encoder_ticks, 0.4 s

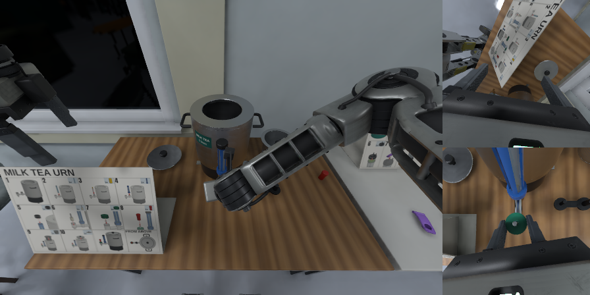R joints 93 12 -120 123 -137 74 113, 366 0 162, 51 11 -85, 22 -98 1, 40. L joints 142 74 -121 117 -69 101 -29, 344 332 390, 0 0 -100, 94 35 0, 110. Torso joints 471. Base. Head 0 45. Camera 121 1 586, 71 1 -71, 1 -100 0
3104,2183,688,3447,495,2892,3328,40,3664,2887,667,3377,1259,3196,1723,110,471,0,0,2048,2053,2560

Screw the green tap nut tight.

2987,2041,822,3223,695,3205,3729,27,3664,2886,667,3377,1260,3196,1725,110,470,0,0,2048,2052,2559
